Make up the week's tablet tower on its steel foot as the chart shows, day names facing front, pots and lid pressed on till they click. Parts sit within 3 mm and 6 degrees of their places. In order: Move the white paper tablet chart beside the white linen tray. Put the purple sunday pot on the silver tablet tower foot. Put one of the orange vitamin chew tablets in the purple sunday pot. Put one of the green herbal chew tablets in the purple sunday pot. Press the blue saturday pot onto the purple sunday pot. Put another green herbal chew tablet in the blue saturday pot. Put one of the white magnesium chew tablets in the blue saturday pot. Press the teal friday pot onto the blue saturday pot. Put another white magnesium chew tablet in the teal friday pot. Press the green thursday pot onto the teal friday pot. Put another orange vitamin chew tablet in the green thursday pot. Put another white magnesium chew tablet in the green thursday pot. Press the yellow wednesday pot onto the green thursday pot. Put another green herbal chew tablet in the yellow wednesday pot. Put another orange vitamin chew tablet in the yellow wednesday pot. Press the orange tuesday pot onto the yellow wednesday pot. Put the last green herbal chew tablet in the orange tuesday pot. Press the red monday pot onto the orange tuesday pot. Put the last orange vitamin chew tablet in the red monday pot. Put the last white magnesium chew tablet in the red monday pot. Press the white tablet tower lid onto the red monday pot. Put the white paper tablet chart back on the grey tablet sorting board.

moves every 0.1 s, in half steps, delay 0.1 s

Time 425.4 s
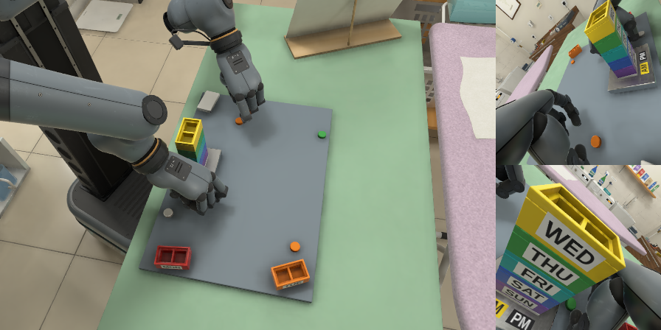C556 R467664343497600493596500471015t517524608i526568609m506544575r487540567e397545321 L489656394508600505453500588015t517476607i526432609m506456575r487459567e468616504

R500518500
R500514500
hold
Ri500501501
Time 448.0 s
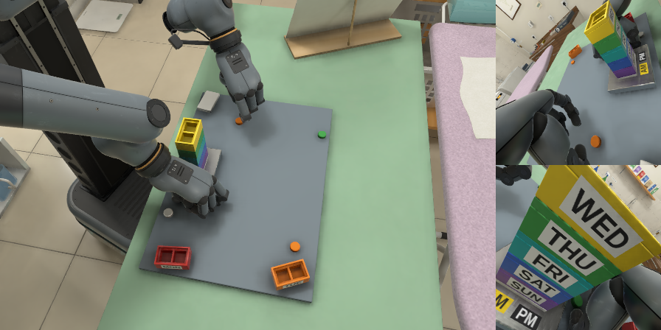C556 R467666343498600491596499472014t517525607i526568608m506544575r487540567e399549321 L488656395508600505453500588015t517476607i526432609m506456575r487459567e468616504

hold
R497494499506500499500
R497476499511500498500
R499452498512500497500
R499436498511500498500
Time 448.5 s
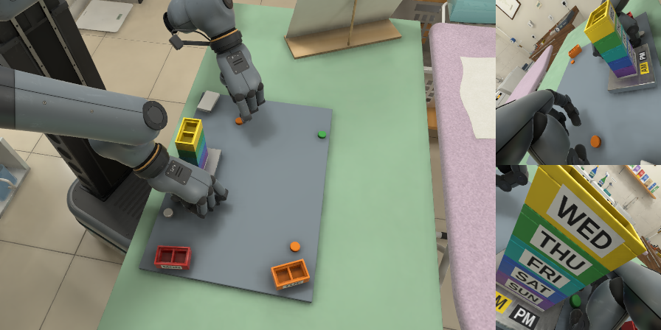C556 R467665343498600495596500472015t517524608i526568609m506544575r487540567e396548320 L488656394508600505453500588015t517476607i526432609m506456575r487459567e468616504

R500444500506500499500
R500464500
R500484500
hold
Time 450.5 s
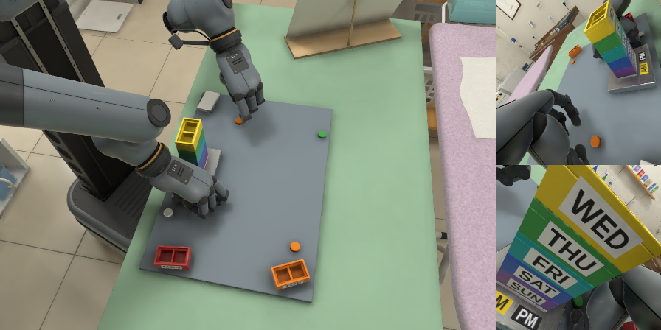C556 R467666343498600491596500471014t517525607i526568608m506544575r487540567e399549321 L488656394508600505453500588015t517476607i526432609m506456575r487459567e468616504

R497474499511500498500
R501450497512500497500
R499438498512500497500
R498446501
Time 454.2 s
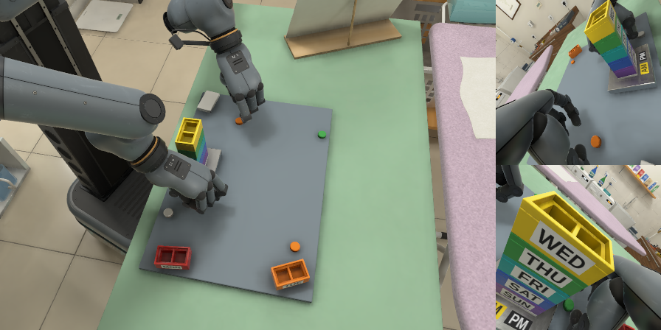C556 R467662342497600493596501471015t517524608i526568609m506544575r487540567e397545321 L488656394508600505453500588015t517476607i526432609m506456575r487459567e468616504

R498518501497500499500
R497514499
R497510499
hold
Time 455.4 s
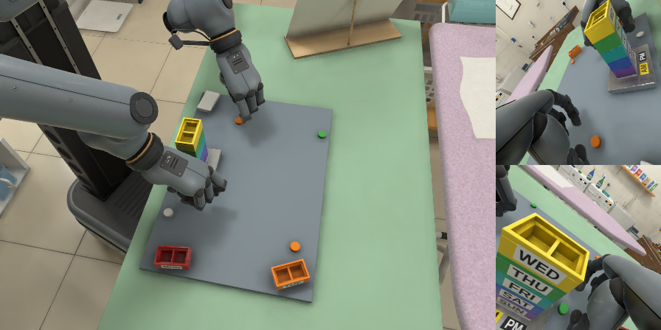C556 R467655343500600499596500471015t517524608i526568609m506544575r487540567e393540321 L488656394508600505453500588015t517476607i526432609m506456575r487459567e468616504

hold
R500500500
hold
R500502500
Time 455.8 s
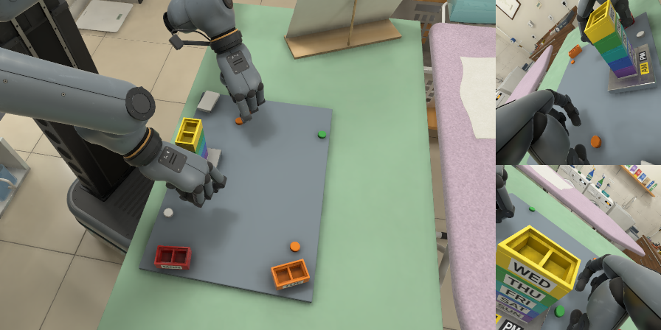C556 R467653342499600500596501471015t517524608i526568609m506544575r487540567e392538321 L489656394508600505453500588015t517476607i526432609m506456575r487459567e468616504

R500516500496500500500
R499532503492500502500
R499548503490500503500
R500554500491500501500
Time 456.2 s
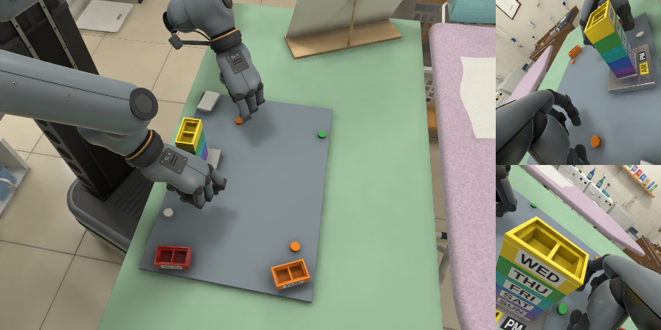C556 R467656343498600497596501471015t517524608i526568609m506544575r487540567e394541321 L488656394508600505453500588015t517476607i526432609m506456575r487459567e468616504

R500544500493500500500e523530503
R498528501496500500500e519518505
R500518500e511514503
R500514500498500501500e508514502
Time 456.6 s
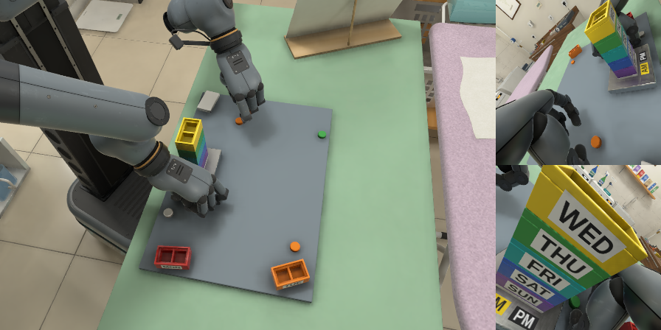C556 R467666342498600492596500471015t517524608i526568609m506544575r487540567e399547322 L489656394508600505453500588015t517476607i526432609m506456575r487459567e468616504

R498510501
hold
hold
R497492499506500499500i500501501
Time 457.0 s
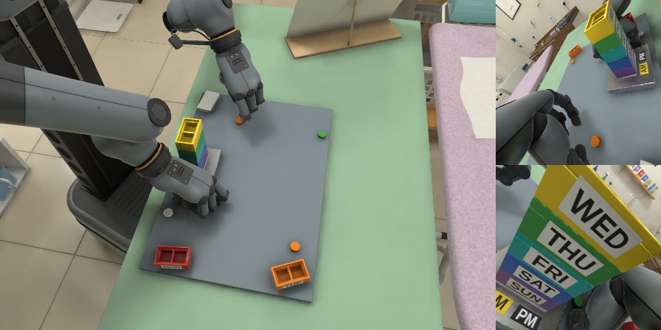C556 R467666343498600491596500471014t517525607i526568608m506544575r487540567e400548322 L488656394508600505453500588015t517476607i526432609m506456575r487459567e468616504

R497474499511500498500
R501452497511500496500
R499438498510500497500
R498444501506500499500
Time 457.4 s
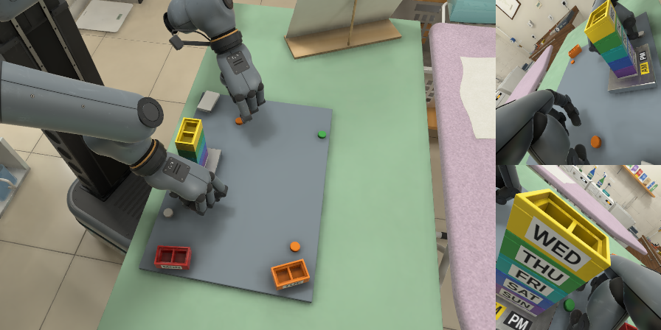C556 R467660342500600498596500471015t517524608i526568609m506544575r487540567e395544321 L488656394508600505453500588015t517476607i526432609m506456575r487459567e468616504

R499462503
R500484500
R502496499
hold
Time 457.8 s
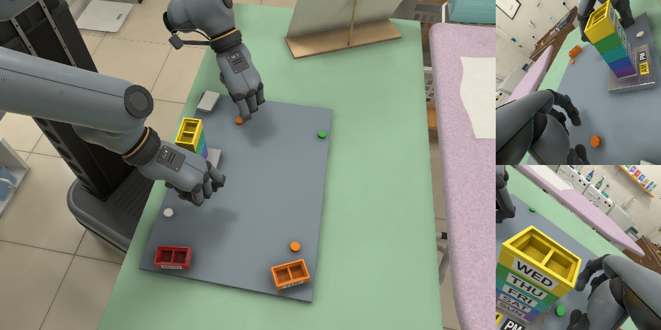C556 R467653343500600500596500471015t517524608i526568609m506544575r487540567e392538321 L488656394508600505453500588015t517476607i526432609m506456575r487459567e468616504

hold
R501516502497500502500
R501534502492500502500
R501550502490500503500
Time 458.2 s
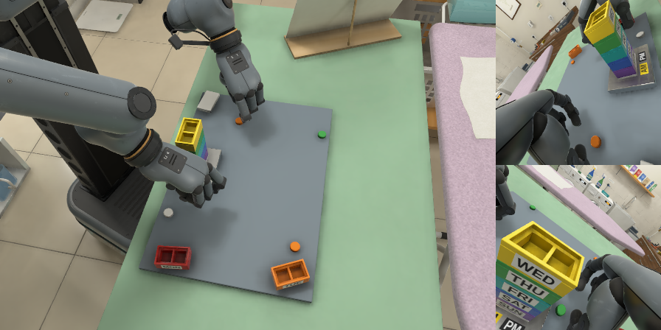C556 R467655343499600498596500471015t517524608i526568609m506544575r487540567e393539321 L488656394508600505453500588015t517476607i526432609m506456575r487459567e468616504

R500554500490500503500
R500544500494500501500
R501528502495500499500
R498518501
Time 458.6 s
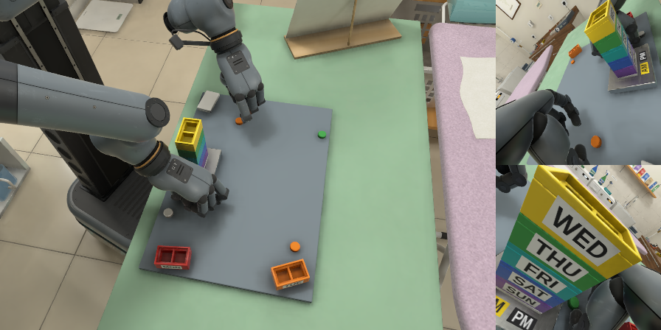C556 R467665342497600492596500471015t517524608i526568609m506544575r487540567e398547321 L489656394508600505453500588015t517476607i526432609m506456575r487459567e468616504

R498514501
hold
hold
hold
R499492498505500501500
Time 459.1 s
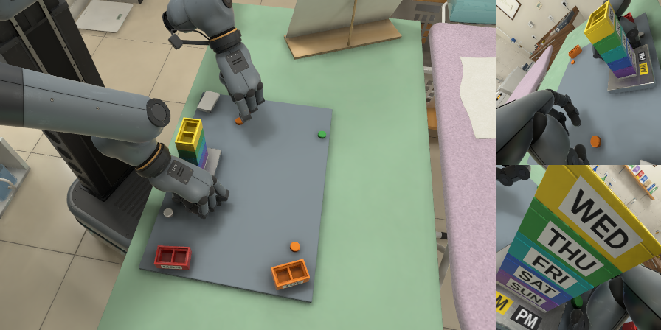C556 R467666343498600491596499471014t517525607i526568608m506544575r487540567e399549321 L488656394508600505453500588015t517476607i526432609m506456575r487459567e468616504

R499476498512500500500i500500501
R501452497512500497500e478456499
R497438499510500497500
R500444500
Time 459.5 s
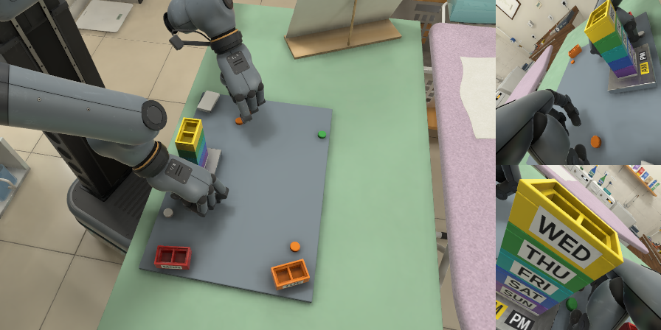C556 R467661342498600498596501471015t517524608i526568609m506544575r487540567e396544321 L489656394508600505453500588015t517476607i526432609m506456575r487459567e468616504

R500464500503500501500
R502482499
hold
R500500500
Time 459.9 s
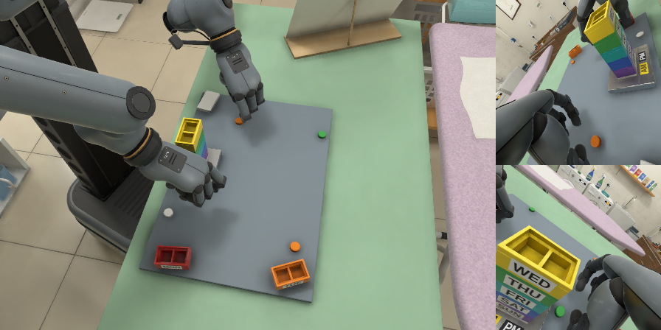C556 R467653342499600500596501471015t517524608i526568609m506544575r487540567e393537322 L488656394508600505453500588015t517476607i526432609m506456575r487459567e468616504

hold
R498502501
R498516501496500500500
R499534503491500501500
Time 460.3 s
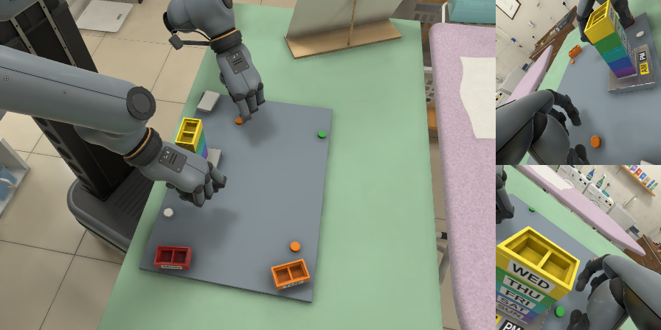C556 R467653342499600500596501471015t517524608i526568609m506544575r487540567e393537322 L488656394508600505453500588015t517476607i526432609m506456575r487459567e468616504

R501548502489500502500
R501554502489500502500
R498544501492500502500
R498528501494500501500
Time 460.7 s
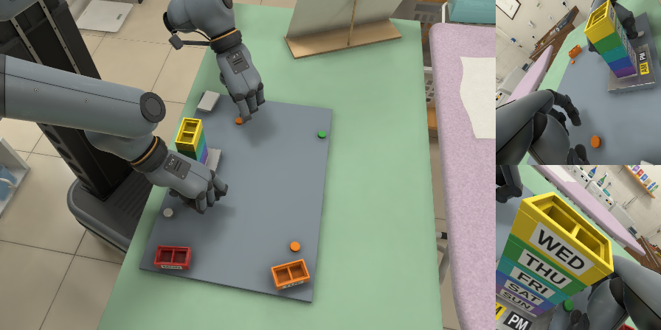C556 R467662342498600493596500471015t517524608i526568609m506544575r487540567e397545321 L488656394508600505453500588015t517476607i526432609m506456575r487459567e468616504

R500518500
R498514501
hold
hold
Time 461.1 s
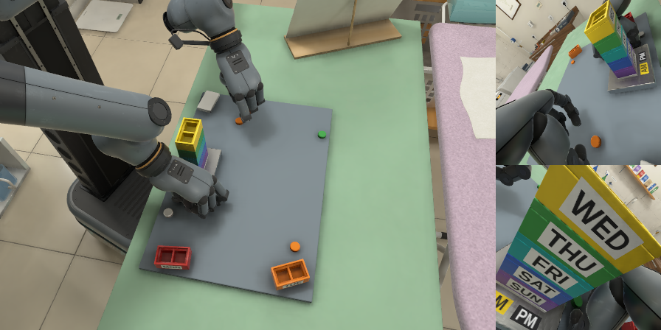C556 R467666343498600490596500471014t517524608i526568609m506544575r487540567e399549322 L488656394508600505453500588015t517476607i526432609m506456575r487459567e468616504

hold
R497494499506500499500
R497476499512500497500i500501501
R501450497512500497500
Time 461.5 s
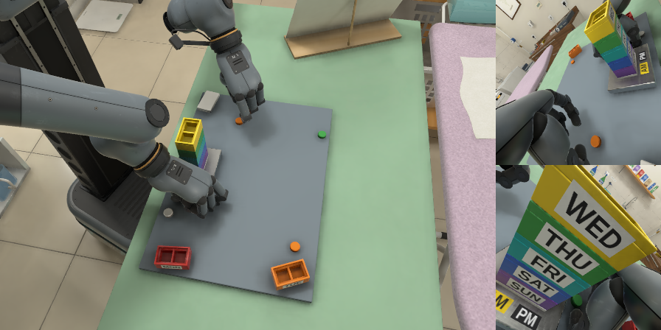C556 R467665343498600494596500471015t517524608i526568609m506544575r487540567e398548321 L488656394508600505453500588015t517476607i526432609m506456575r487459567e468616504

R499438498511498498500
R500446500e482452506
R501464502504500500500e492466507
R501482502
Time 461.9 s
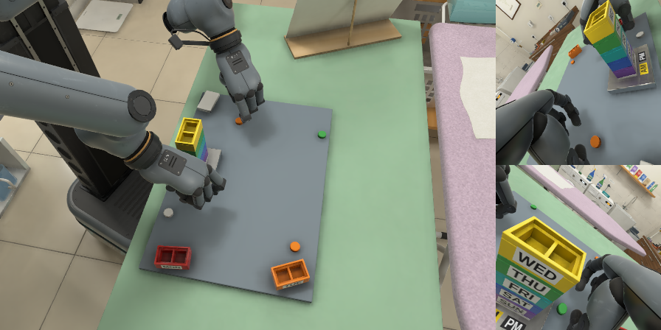C556 R467654342500600500596500472015t517524608i526568609m506544575r487540567e393539321 L488656394508600505453500588015t517476607i526432609m506456575r487459567e468616504

R500494500
R499500498
hold
hold
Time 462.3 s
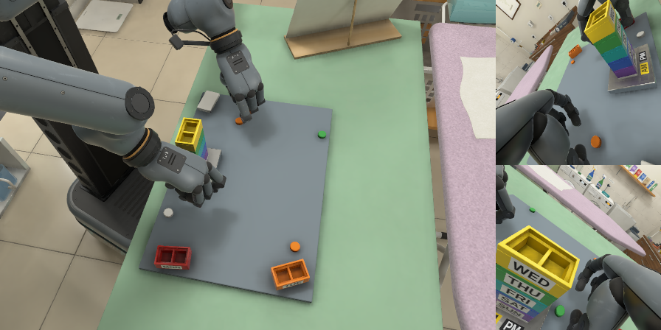C556 R467653342500600501596501471015t517524608i526568609m506544575r487540567e392537321 L488656394508600505453500588015t517476607i526432609m506456575r487459567e468616504

hold
R501516502494500501500
R501536502489500502500
R499550503489500502500
R501554502490500503500
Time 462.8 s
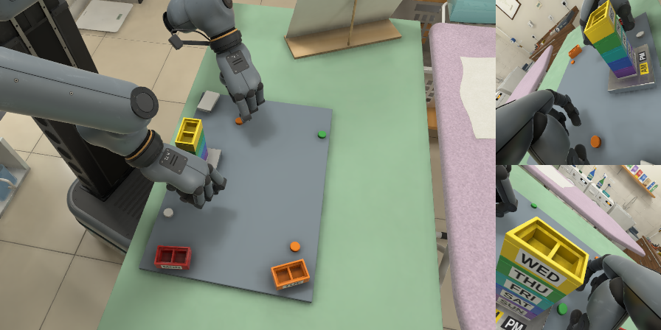C556 R467656342499600497596500471015t517524608i526568609m506544575r487540567e395540321 L488656394508600505453500588015t517476607i526432609m506456575r487459567e468616504

R500542500492500502500
R498528501494500501500
R498518501
R500514500
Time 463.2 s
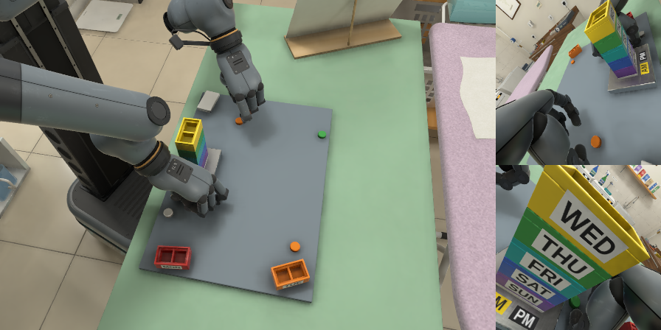C556 R467666342497600491596500472015t517524608i526568609m506544575r487540567e399547322 L489656394508600505453500588015t517476607i526432609m506456575r487459567e468616504

R498510501
hold
hold
R497494499506500499500
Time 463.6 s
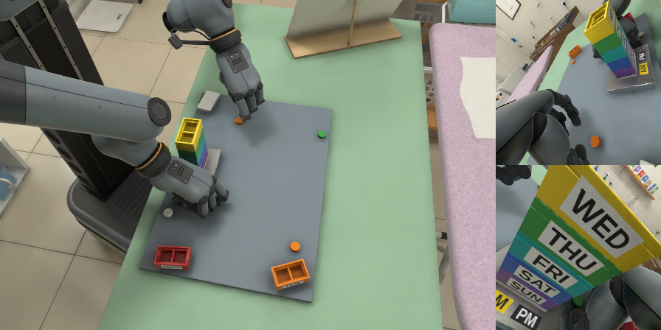C556 R467666342498600490596500471014t517525607i526568608m506544575r487540567e400548322 L488656394508600505453500588015t517476607i526432609m506456575r487459567e468616504

R497476499512500497500
R499452498512500497500
R499438498510500497500
R500444500506500499500
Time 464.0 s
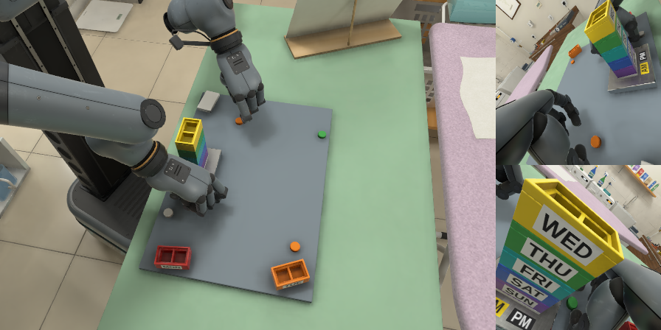C556 R467661342499600497596500471015t517524608i526568609m506544575r487540567e396544321 L489656394508600505453500588015t517476607i526432609m506456575r487459567e468616504

R500462500e492466507
R501482502e499480505
R501496502e501494502
Re500498500
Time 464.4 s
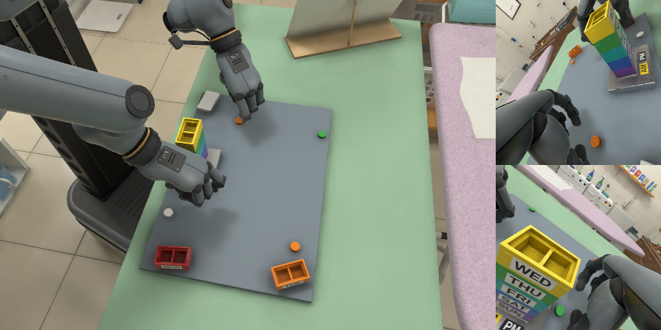C556 R467653343500600500596500471015t517524608i526568609m506544575r487540567e392537322 L488656394508600505453500588015t517476607i526432609m506456575r487459567e468616504

hold
R500502500
R500516500497500499500
R500534500494500501500
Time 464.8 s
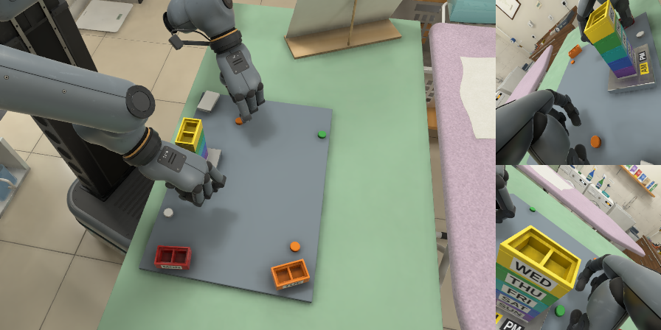C556 R467653342499600500596501471015t517524608i526568609m506544575r487540567e393537322 L488656394508600505453500588015t517476607i526432609m506456575r487459567e468616504

R500548500489500502500
R502554499489500502500
R500544500492500502500
R499528503496500500500
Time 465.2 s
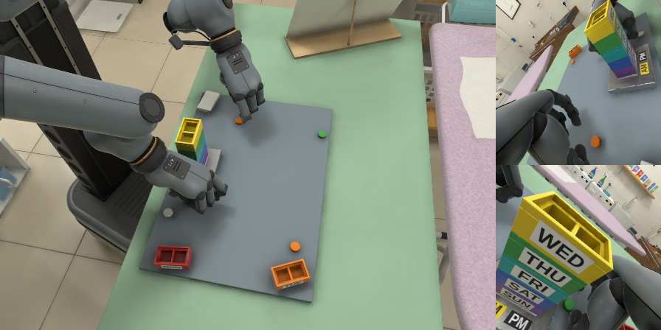C556 R467662342498600494596500471015t517524608i526568609m506544575r487540567e397545321 L488656394508600505453500588015t517476607i526432609m506456575r487459567e468616504

R501518502497500499500
R500514500
R497510499
hold
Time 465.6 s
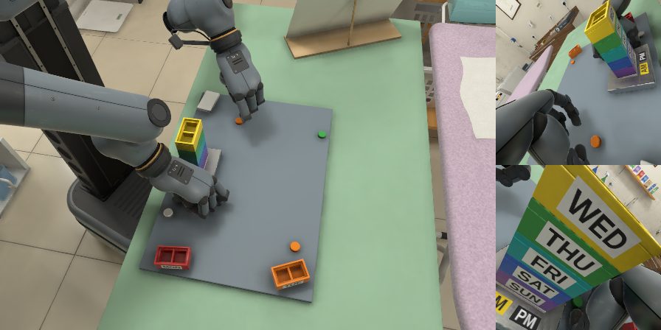C556 R467666342498600491596499472014t517525607i526568609m506544575r487540567e399549322 L488656394508600505453500588015t517476607i526432609m506456575r487459567e468616504

hold
R499494498505500501500
R498476497511500498500e485474497
R501450497512500497500
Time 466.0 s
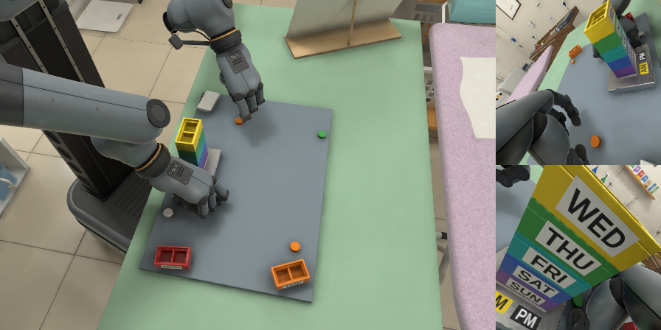C556 R467666343498600493596500471015t517525608i526568609m506544575r487540567e399548321 L488656394508600505453500588015t517476607i526432609m506456575r487459567e468616504

R498436501511500498500
R498444501
R500464500
R502484499
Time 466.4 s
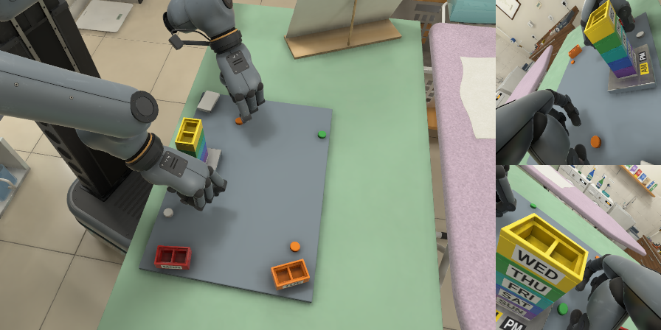C556 R467655342500600500596500471015t517524608i526569609m506544575r487540567e394539321 L488656394508600505453500588015t517476607i526432609m506456575r487459567e468616504

R502494499
hold
hold
R498516501496500500500
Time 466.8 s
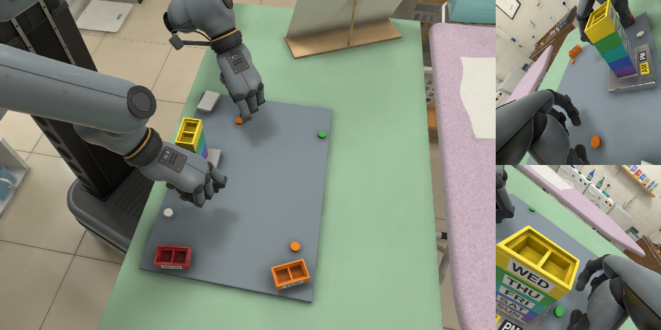C556 R467653342499600500596501471015t517524608i526569609m506544575r487540567e393537322 L489656394508600505453500588015t517476607i526432609m506456575r487459567e468616504

R499536503492500502500
R499550503492500502500
R499554503491500501500
R499544503491500501500
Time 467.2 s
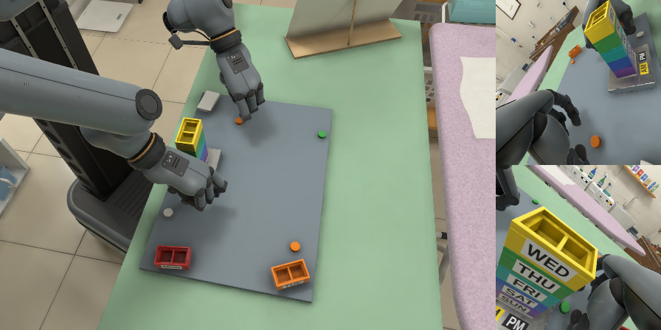C556 R467659342498600496596501471015t517524608i526569609m506544575r487540567e396542322 L488656394508600505453500588015t517476607i526432609m506456575r487459567e468616504

R498530501494500501500
R500518500
R500512500
R498510501
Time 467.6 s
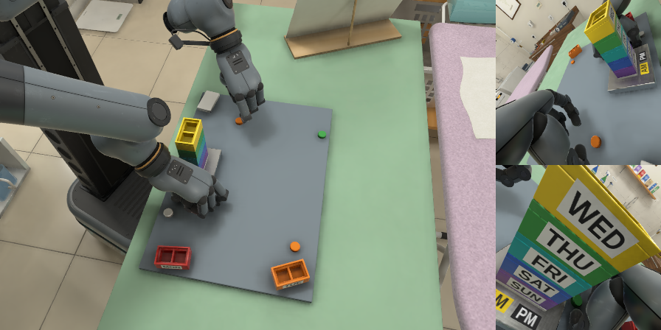C556 R467666342497600491596500472015t517524608i526568609m506544575r487540567e400548322 L488656394508600505453500588015t517476607i526432609m506456575r487459567e468616504

hold
hold
R497494499505500501500
R497476499511500498500
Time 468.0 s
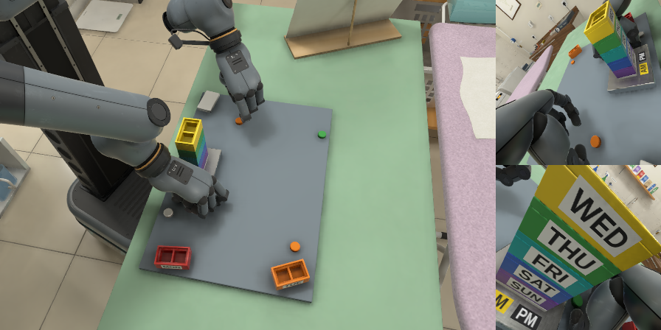C556 R467666343498600491596499471014t517525607i526568608m506544575r487540567e399548322 L488656394508600505453500588015t517476607i526432609m506456575r487459567e468616504

R501450497512500497500
R499436498511500498500e476444503
R500444500506500499500e482452506
R501464502e489468504
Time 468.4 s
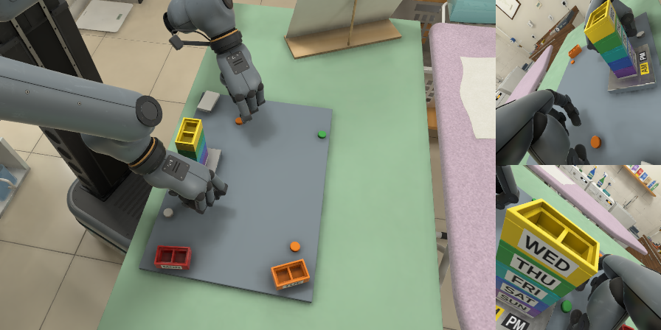C556 R467658342499600499596501471015t517524608i526569609m506544575r487540567e395541321 L488656394508600505453500588015t517476607i526432609m506456575r487459567e468616504

R500484500e495484503
hold
R500500500
hold
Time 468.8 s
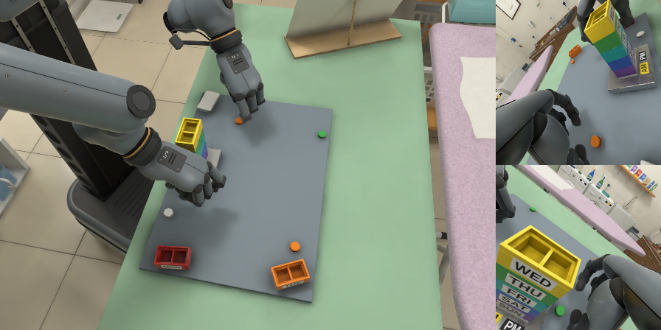C556 R467653342499600500596501471015t517524608i526569609m506544575r487540567e393537322 L488656394508600505453500588015t517476607i526432609m506456575r487459567e468616504

R500502500
R500516500496500500500
R501532502492500502500
R501548502492500502500
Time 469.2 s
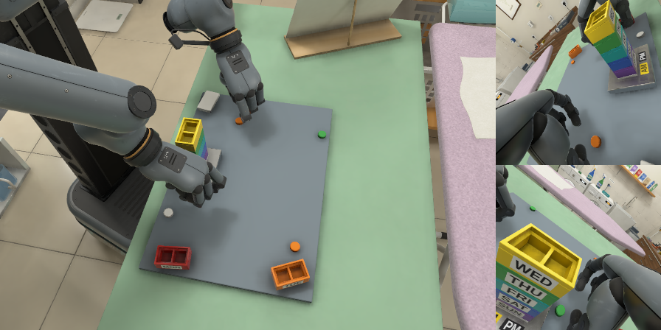C556 R467654342499600499596501471015t517524608i526569609m506544575r487540567e394538322 L488656394508600505453500588015t517476607i526432609m506456575r487459567e468616504

R501554502491500501500
R498544501491500501500
R498528501
R500518500497500499500
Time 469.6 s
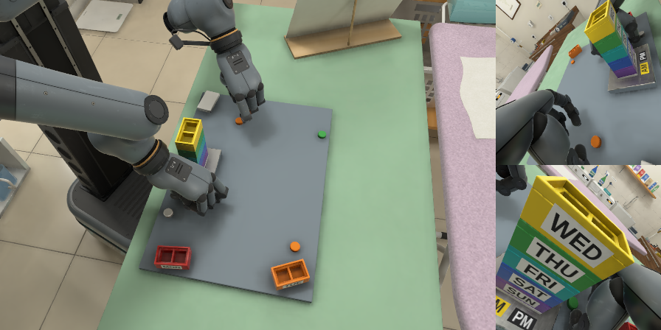C556 R467664343497600492596500471015t517524608i526569609m506544575r487540567e399546322 L489656394508600505453500588015t517476607i526432609m506456575r487459567e468616504

R500512500
R498508501
R498508501
hold
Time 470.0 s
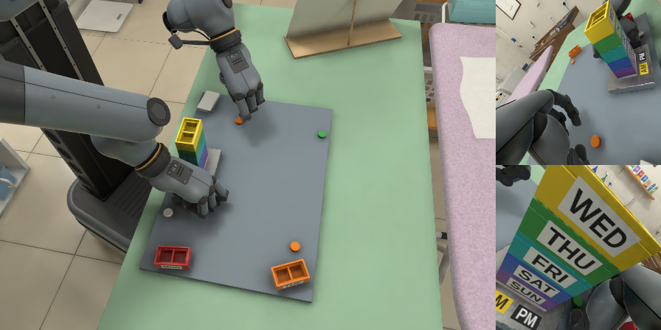C556 R467666343498600491596499471014t517525607i526568609m506544575r487540567e400548322 L488656394508600505453500588015t517476607i526432609m506456575r487459567e468616504

hold
R498492501505500501500
R499474498511500498500
R501452497512500497500
R499438498511500498500e476446503
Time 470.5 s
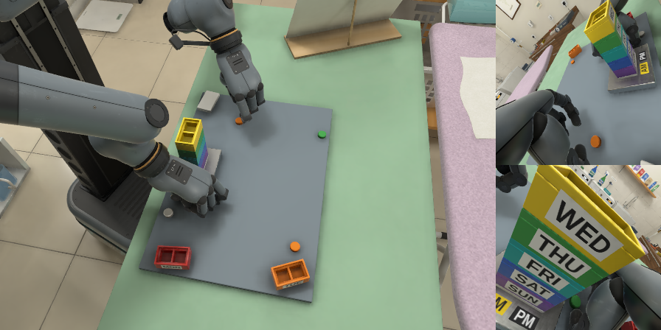C556 R467664343498600495596500471015t517524608i526568609m506544575r487540567e398546321 L489656394508600505453500588015t517476607i526432609m506456575r487459567e468616504

R500446500
R501462502e484474500
R501482502
hold
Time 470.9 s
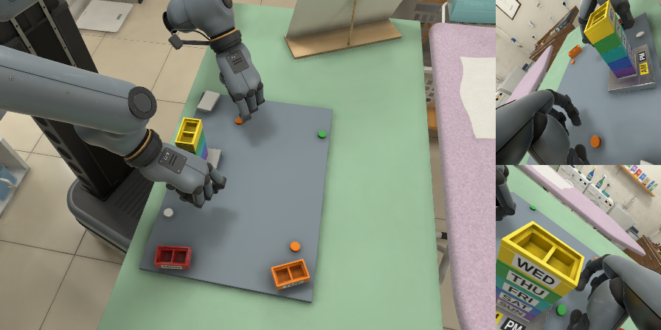C556 R467653343499600500596501471015t517524608i526568609m506544575r487540567e393538322 L488656395508600505453500588015t517476607i526432609m506456575r487459567e468616504

hold
hold
R498516501496500500500
R498534501492500502500
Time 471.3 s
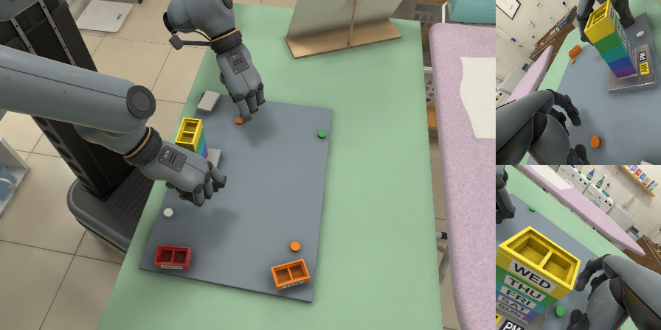C556 R467653343499600500596501471015t517524608i526568609m506544575r487540567e393537321 L488656394508600505453500588015t517476607i526432609m506456575r487459567e468616504

R500550500492500502500
R500554500491500501500
R498544501491500501500
R499528503
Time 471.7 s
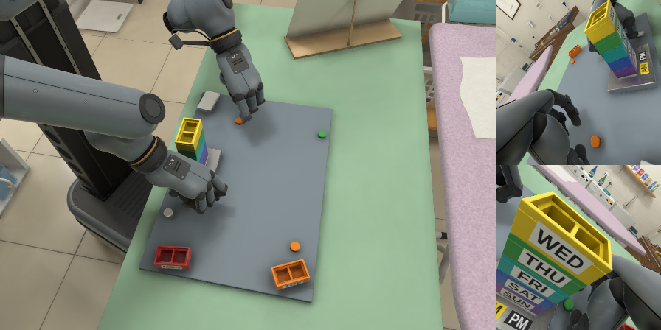C556 R467662342498600494596501471015t517524608i526568609m506544575r487540567e397545321 L488656394508600505453500588015t517476607i526432609m506456575r487459567e468616504

R500518500
R500514500
hold
R497508499
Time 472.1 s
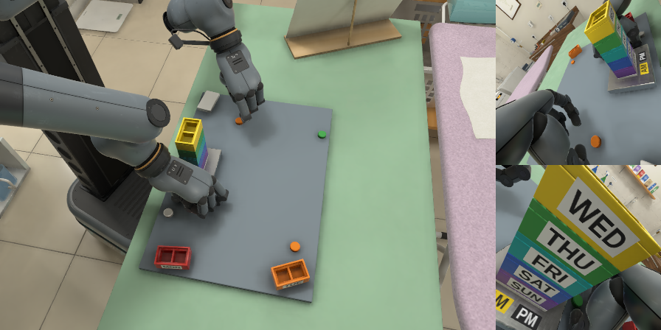C556 R467666343498600492596500471014t517525608i526568609m506544575r487540567e399549321 L488656394508600505453500588015t517476607i526432609m506456575r487459567e468616504

hold
hold
R497492499504500500500
R499476498509500499500
R501452497511500498500
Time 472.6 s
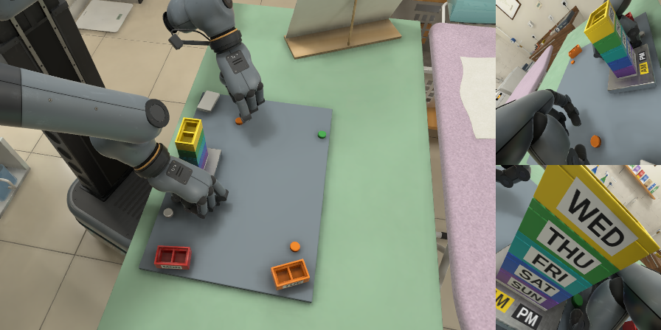C556 R467666343498600493596500471015t517525608i526568609m506544575r487540567e398548321 L488656394508600505453500588015t517476607i526432609m506456575r487459567e468616504

R499438498511500498500
R500444500
R501462502
R501482502
